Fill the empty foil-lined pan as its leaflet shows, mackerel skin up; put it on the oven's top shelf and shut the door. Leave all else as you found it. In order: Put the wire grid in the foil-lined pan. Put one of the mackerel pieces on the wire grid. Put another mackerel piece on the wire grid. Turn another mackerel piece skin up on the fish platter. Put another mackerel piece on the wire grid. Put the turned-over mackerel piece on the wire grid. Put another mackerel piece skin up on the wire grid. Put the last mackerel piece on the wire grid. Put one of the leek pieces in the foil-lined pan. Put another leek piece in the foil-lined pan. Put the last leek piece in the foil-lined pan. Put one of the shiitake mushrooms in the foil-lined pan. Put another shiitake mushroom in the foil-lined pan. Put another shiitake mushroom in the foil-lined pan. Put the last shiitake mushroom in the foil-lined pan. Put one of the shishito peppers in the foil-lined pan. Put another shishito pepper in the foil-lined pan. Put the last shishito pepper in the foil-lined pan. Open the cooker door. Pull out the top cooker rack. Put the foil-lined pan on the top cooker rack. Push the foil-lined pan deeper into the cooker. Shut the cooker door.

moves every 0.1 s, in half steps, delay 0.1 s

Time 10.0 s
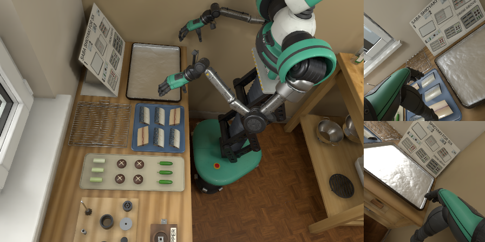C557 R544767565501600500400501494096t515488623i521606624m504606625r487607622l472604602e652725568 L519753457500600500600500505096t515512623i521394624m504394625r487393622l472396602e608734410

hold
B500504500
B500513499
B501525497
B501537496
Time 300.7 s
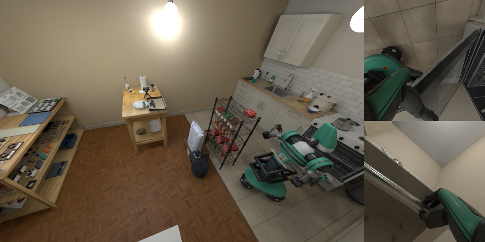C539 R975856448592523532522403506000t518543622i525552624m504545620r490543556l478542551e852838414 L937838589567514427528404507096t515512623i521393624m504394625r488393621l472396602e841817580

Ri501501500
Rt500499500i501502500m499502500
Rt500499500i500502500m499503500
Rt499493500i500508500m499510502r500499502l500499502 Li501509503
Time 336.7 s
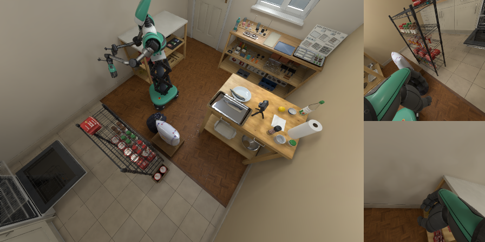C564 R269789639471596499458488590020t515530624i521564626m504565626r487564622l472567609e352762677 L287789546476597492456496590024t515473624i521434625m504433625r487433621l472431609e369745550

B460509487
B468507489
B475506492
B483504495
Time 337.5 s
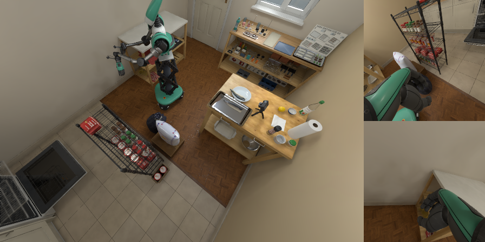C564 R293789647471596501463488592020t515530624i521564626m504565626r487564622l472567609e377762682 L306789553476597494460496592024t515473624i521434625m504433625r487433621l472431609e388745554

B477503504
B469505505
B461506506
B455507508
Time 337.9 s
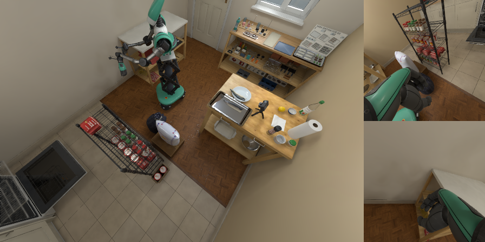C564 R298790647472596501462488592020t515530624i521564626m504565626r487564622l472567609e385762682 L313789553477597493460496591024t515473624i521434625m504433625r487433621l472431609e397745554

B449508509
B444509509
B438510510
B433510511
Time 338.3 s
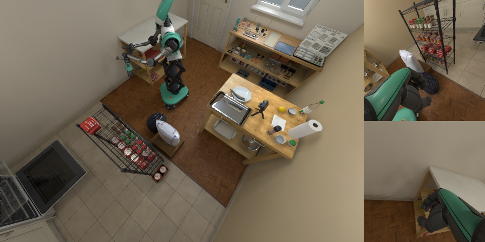C564 R320790645472596500459488591020t515530624i521564626m504565626r487564622l472567609e404762682 L337789552477597493457496590024t515473624i521434625m504433625r487433621l472431609e419745555

B429511512
B427511512
B426512512
B424512512
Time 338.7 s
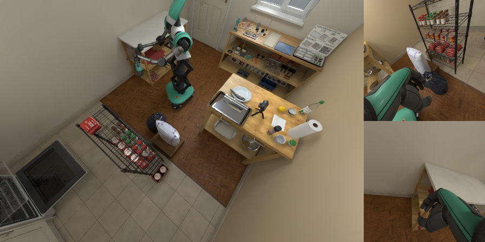C564 R345789644472596499457488589020t515530624i521564626m504565626r487564622l472567609e430762684 L364789551477597492455496589024t515473624i521434625m504433625r487433621l472431609e450745557

B424512513
B424511513
B426511512
B427511512
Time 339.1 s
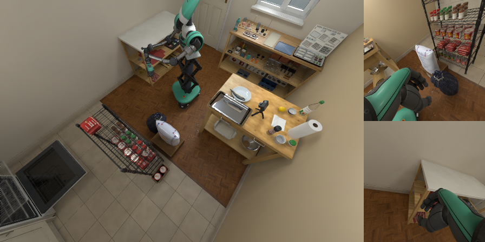C564 R379789643472596498453488588020t515530624i521564626m504565626r487564622l472567609e459762686 L402789551477597491451496587024t515473624i521434625m504433625r487433621l472431609e483745560

B431511511
B435510511
B440509510
B444508509
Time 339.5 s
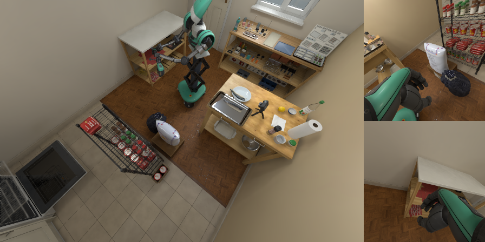C564 R407789644471596497451488586020t515530624i521564626m504565626r487564622l472567609e486762689 L433788553477597490448496586024t515473624i521434625m504433625r487433621l472431609e514745564

B450508508
B457507507
B464506506
B471505505
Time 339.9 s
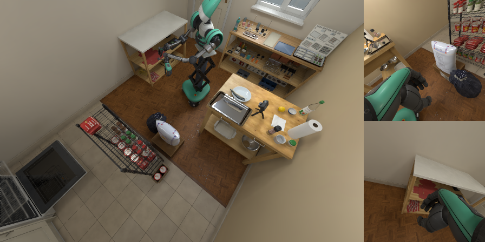C564 R428789646471596496449488585020t515530624i521564626m504565626r487564622l472567609e505762692 L456788555477597490446496584024t515473624i521434625m504433625r487433621l472431609e536745568

B478504504
B486502502
hold
hold
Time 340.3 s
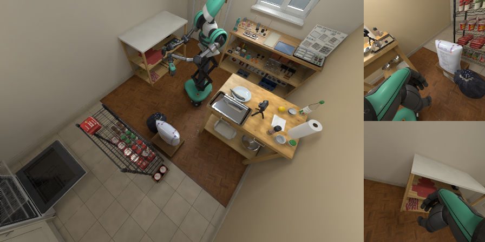C564 R437789646472596496448488584020t515530624i521564626m504565626r487564622l472567609e514762694 L466788556477597490445496584024t515473624i521434625m504433625r487433621l472431609e547745570

hold
hold
hold
hold
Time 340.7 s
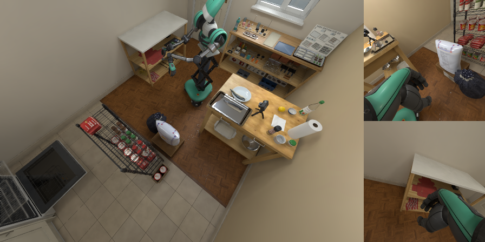C564 R436789646472596496448488584020t515530624i521564626m504565626r487564622l472567609e514762694 L466789556478597490445496584024t515473624i521434625m504433625r487433621l472431609e547745570

hold
hold
hold
B499500499
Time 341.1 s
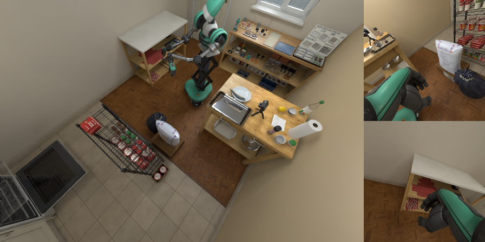C564 R437789646472596496448488584020t515530624i521564626m504565626r487564622l472567609e514762694 L466789556478597490445496584024t515473624i521434625m504433625r487433621l472431609e547745570

B495500496
B489500492
B482499487
B476499483
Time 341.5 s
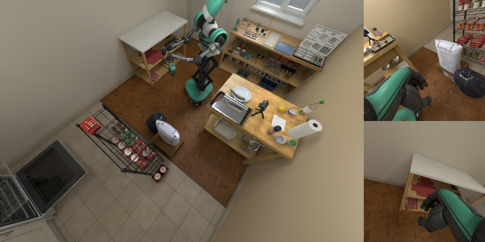C564 R438790648472596496449488585020t515530624i521564626m504565626r487564622l472567609e517762696 L466789558478597490446496584024t515473624i521434625m504433625r487433621l472431609e548745571

B471499478
B466499474
B460499470
B454499466
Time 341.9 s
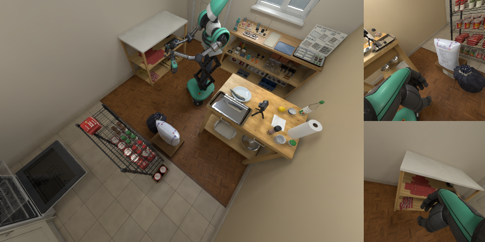C564 R449789662472596498454488588020t515530624i521564626m504565626r487564622l472567609e530762704 L472789570477597491451496587024t515473624i521434625m504433625r487433621l472431609e554745578

B449500462
B445500458
B441500455
B437499452
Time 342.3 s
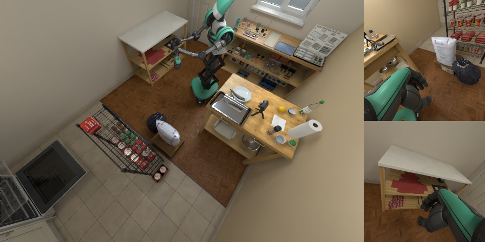C564 R470789684472596501463488592020t515530624i521564626m504565626r487564622l472567609e555762718 L483789590476597494461496592024t515473624i521434625m504433625r487433621l472431609e565745590

B433499450
B430500447
B427500445
B424500443
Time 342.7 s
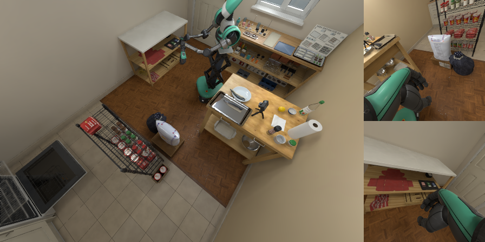C564 R501790710472596505476488596020t515530624i521564626m504565626r487564622l472567609e590762731 L501789615476597497474497597024t515473624i521434625m504433625r487433621l472431609e582745603

B423500443
B422501441
B421501441
B421500440
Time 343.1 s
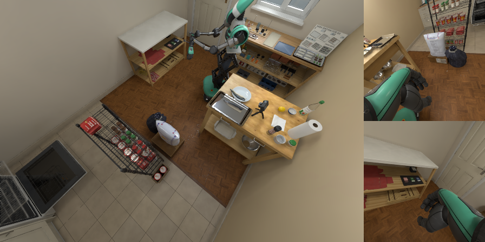C564 R537789732473596509490488599020t515530624i521564626m504565626r487564622l472567609e633762741 L523789638475597500488496599024t515473624i521434625m504433625r487433621l472431609e604745616

B421500441
B422500441
B422501442
B425500443
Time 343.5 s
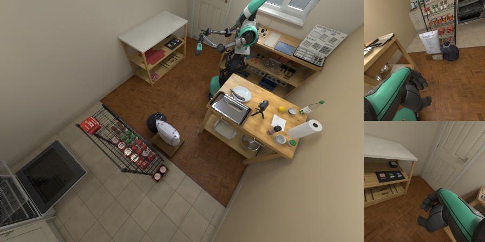C564 R588789752475596514509488599020t515530624i521564626m504565626r487564622l472567609e678762743 L556789663476597505507497600024t515473624i521434625m504433625r487433621l472431609e629745625

B426500445
B429500447
B432500449
B436500451
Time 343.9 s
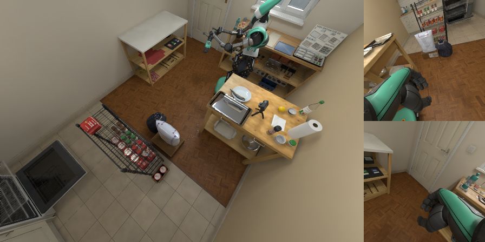C564 R632789761477596517525488596020t515530624i521564626m504565626r487564622l472567609e720762738 L587789678477597509523496597024t515473624i521434625m504433625r487433621l472431609e653745629

B439500454
B443500457
B448499461
B453499465
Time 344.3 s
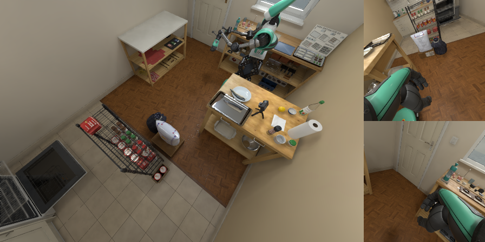C564 R670789763480596520537488592020t515530624i521564626m504565626r487564622l472567609e755762729 L615789687478597512535496593024t515473624i521434625m504433625r487433621l472431609e673745630

B458499469
B464499472
B469499476
B475499481
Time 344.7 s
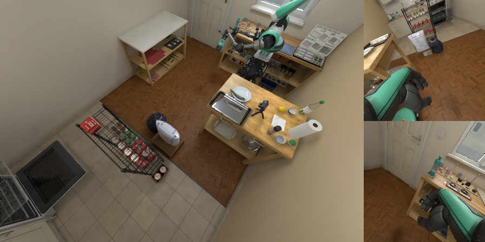C564 R695789762482596522545488589020t515530624i521564626m504565626r487564622l472567609e778762720 L633788690479597514543496590024t515473624i521434625m504433625r487433621l472431609e688745629

B481499486
B487500491
B493500495
B498499496
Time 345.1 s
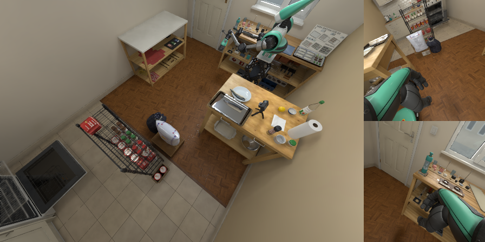C564 R710789761483596523549488586020t515530624i521564626m504565626r487564622l472567609e788762715 L644788692480597515548496588024t515473624i521434625m504433625r487433621l472431609e695745628

B499498493
B498497487
B496494479
B495492472
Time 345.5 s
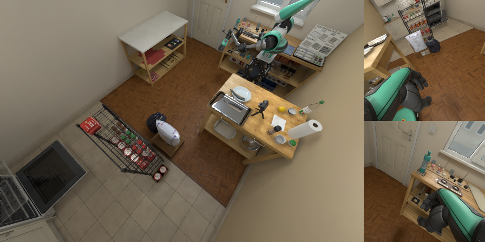C564 R712789762484596523551488585020t515530624i521564626m504565626r487564622l472567609e791762715 L645789694481597515549496587024t515473624i521434625m504433625r487433621l472431609e696745630

B493490464
B492489458
B491487451
B489486445
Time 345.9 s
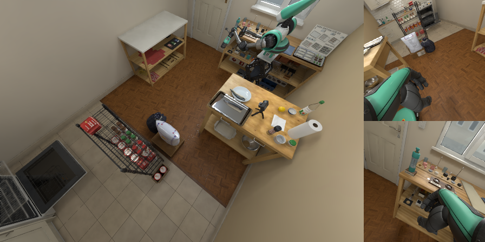C564 R731789769486596525559488580020t515530624i521564626m504565626r487564622l472567609e804762715 L658789709482597517558496582024t515473624i521434625m504433625r487433621l472431609e701745639

B488484439
B487482434
B486481429
B484480424
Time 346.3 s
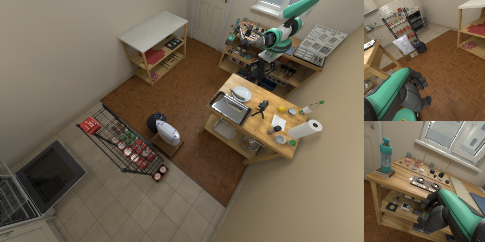C564 R763789777490596527572488569020t515530624i521564626m504565626r487564622l472567609e825762712 L680789730485597520571496571024t515473624i521434625m504433625r487433621l472431609e711745654

B484480420
B484479417
B483478415
B482477413
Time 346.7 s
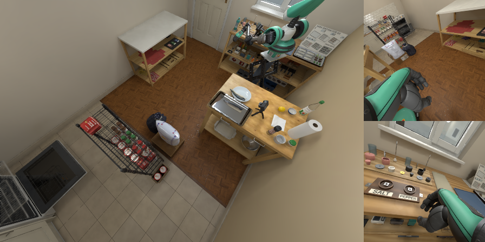C564 R806789780496596528585488551020t515530624i521564626m504565626r487564622l472567609e853762702 L715789752490597522584496553024t515473624i521434625m504433625r487433621l472431609e728745671

B482477411
B481477409
B481476409
B481476410
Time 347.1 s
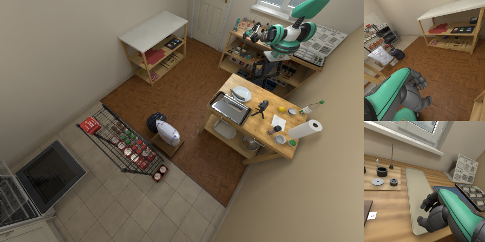C564 R854789771503596528595488528020t515530624i521564626m504565626r487564622l472567609e880762683 L760789767496597524595496531024t515473624i521434625m504433625r487433621l472431609e752745685

B482477411
B482478412
B483478414
B483478417
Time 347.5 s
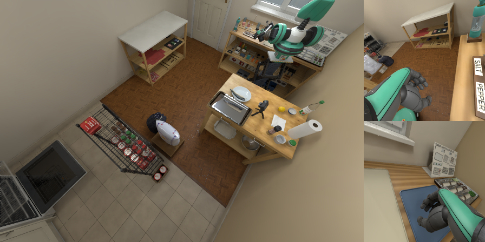C564 R899789750510596526599488504020t515530624i521564626m504565626r487564622l472567609e902762659 L807789769502597524600497506024t515473624i521434625m504433625r487433621l472431609e778745692

B484479420
B485481424
B486482428
B487482433
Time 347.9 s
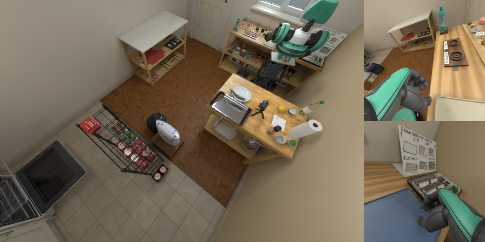C564 R934789722516596523597488481020t515530624i521564626m504565626r487564622l472567609e916762632 L848789762507597523598497483024t515473624i521434625m504433625r487433621l472431609e803745693

B488483439
B489485445
B490487450
B492489456
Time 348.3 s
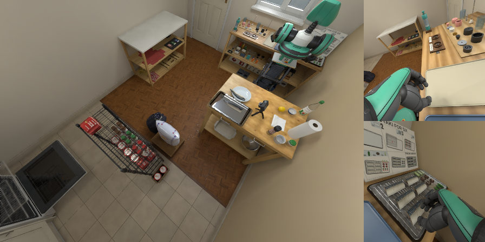C564 R956789695520596520593488464020t515530624i521564626m504565626r487564622l472567609e923762610 L879789750512597522594497466024t515473624i521434625m504433625r487433621l472431609e822745690

B493491464
B494492471
B496494478
B498496485
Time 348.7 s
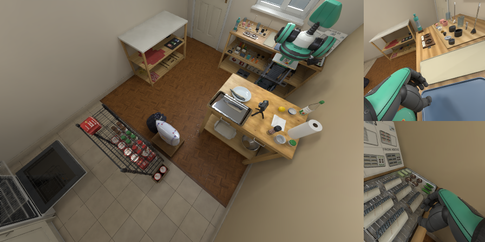C564 R967789677522596518588488454020t515530624i521564626m504565626r487564622l472567609e924762596 L896789740514597520590496456024t515473624i521434625m504433625r487433621l472431609e833745686

B499498492
hold
hold
hold
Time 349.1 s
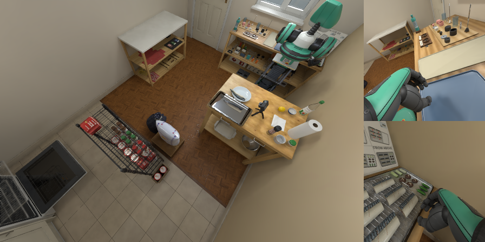C564 R970789672523596517587488452020t515530624i521564626m504565626r487564622l472567609e925762592 L900789737515597520588496453024t515473624i521434625m504433625r487433621l472431609e836745685

hold
hold
B501500499
B505497497
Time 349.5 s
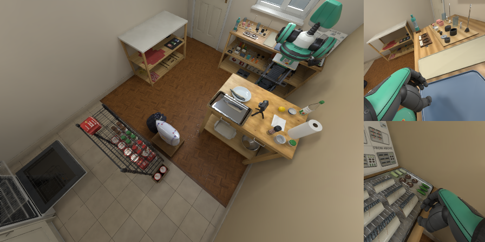C564 R969789672523596517587488452020t515530624i521564626m504565626r487564622l472567609e925762593 L900789737515597520588496453024t515473624i521434625m504433625r487433621l472431609e836745685

B511494492
B518489487
B525486481
B530482478
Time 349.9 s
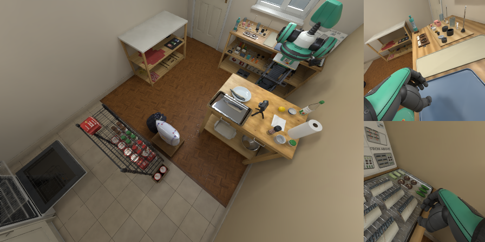C564 R974789671523596517586488450020t515530624i521564626m504565626r487564622l472567609e929762593 L907788737515597520587496451024t515473624i521434625m504433625r487433621l472431609e842745687

B534480474
B537477472
B540477471
B539477471
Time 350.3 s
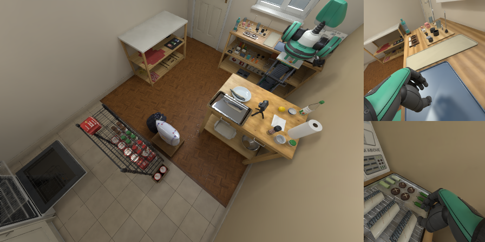C564 R994789667524596515582488444020t515530624i521564626m504565626r487564622l472567609e943762592 L931789738517597518584496445024t515473624i521434625m504433625r487433621l472431609e863745692

B538477471
B535479473
B531482477
B525485481
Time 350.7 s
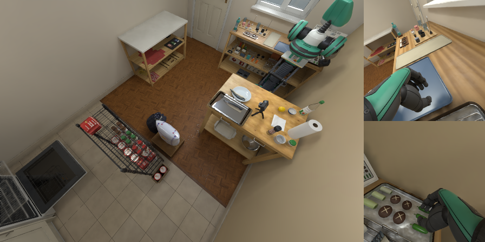C564 R999789661525596513578488438020t515530624i521564626m504565626r487564622l472567609e958762590 L956789737518597517580496439024t515473624i521434625m504433625r487433621l472431609e887745697

B520488486
B513493491
hold
hold
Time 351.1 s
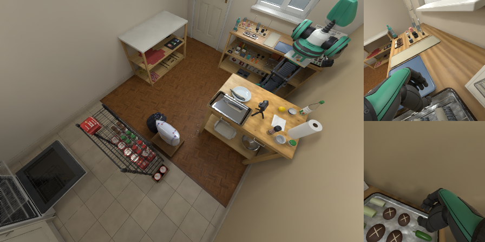C564 R999789657526596512575488434020t515530624i521564626m504565626r487564622l472567609e967762588 L973789735518597516576497436024t515473624i521434625m504433625r487433621l472431609e900745698

hold
hold
hold
hold
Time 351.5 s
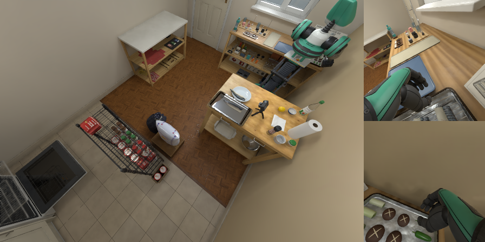C564 R999789656526596512574488434020t515530624i521564626m504565626r487564622l472567609e967762588 L974788735519597516576496435024t515473624i521434625m504433625r487433621l472431609e901745698

hold
hold
R500500498i500499500m500498499r500499500l500499500 L496500500t500499500l500501500
R512514492500498500500t500503499i500498499r500497500l500497500 L494514498500498500500t500495500i500504500m500504500r500505500l500505500
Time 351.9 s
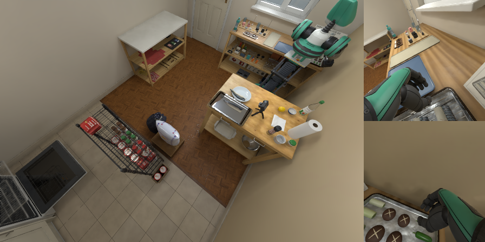C564 R999789656526596512574488434020t515530624i521564626m504565626r487564622l472567609e967762588 L974789735518597516576496435024t515473624i521434625m504433625r487433621l472431609e901745698

R524530486500496500500t501513496i500492498m500496498r500498500 L490528498500496500500
R530538482500496500500t500501500i500499500m499500500 L488538496500496500500t500495500i500504500m500504500r500505500l500505500
R528534482500496500500t501510497i500495498m500497499 L486536496500496500500t500496500i500504500m500504500r500504500l500504500
R516522488t502519492i500490496m500494498 L490522498500496500500t500499499i499500500m499500500
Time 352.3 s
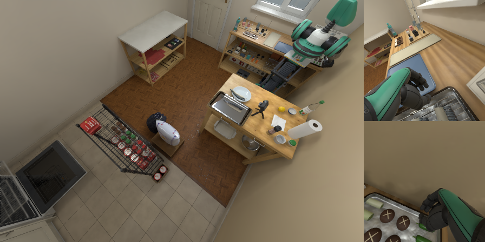C564 R999794654526596512576488436009t516537622i521559624m504562624r487562622l472564609e967762586 L972794734518597517577496437015t515468624i521437625m504437625r487438621l472436609e899747697

R506508494500498500500t499496502i500502501m500500501 Lt500494498i499503499m500501499
Rt499496502i500502501m500501501 Lt499500500i499500500m500500501
Rt499488504i500505502m500503502 Lt500496500i500502500m500502500
Lt501494498i500504499m500502499
